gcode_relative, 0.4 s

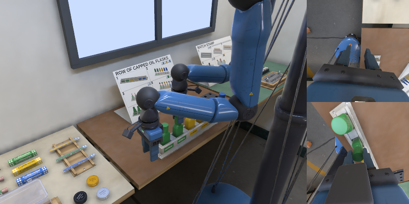R 311 97 132, 0 0 -100, 80 -60 0, 32. L 300 370 148, 0 0 -100, 86 -51 0, 43. Base. Camera -23 905 710, 43 -76 -49, -87 -48 -2

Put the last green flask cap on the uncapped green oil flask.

T1 G91 G1 X0.6 Y-0.2 Z-0.6 A0.0 B0.1 C-51.5 S22.8
